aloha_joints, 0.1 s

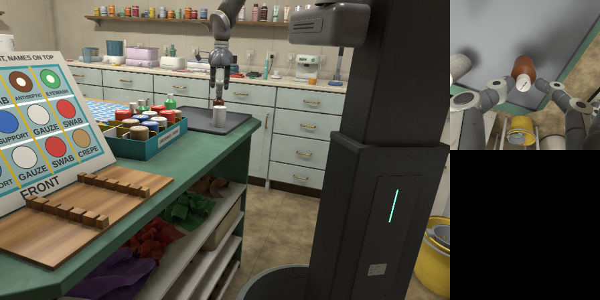R joints -18 56 13 91 -30 41 40, 588 275 907, 0 0 -100, 98 -18 0, 30, tips 0 -28 176, 30 124 157, 0 26 178, -30 119 162. Torso joints 911. Base. Camera -705 506 1109, 93 -19 -33, -19 -98 5
[-0.312, 0.976, 0.230, 1.581, -0.516, 0.719, 0.705, 0.20, 0.000, -0.028, 0.176, 0.030, 0.124, 0.157, 0.000, 0.026, 0.178, -0.030, 0.119, 0.162, 0.911, 0.000, 0.000, 0.000]

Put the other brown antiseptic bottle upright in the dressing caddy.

[-0.312, 0.976, 0.230, 1.581, -0.516, 0.720, 0.704, 0.00, 0.000, -0.003, 0.166, 0.030, 0.117, 0.163, 0.000, -0.013, 0.159, -0.030, 0.117, 0.163, 0.911, 0.000, 0.000, 0.000]
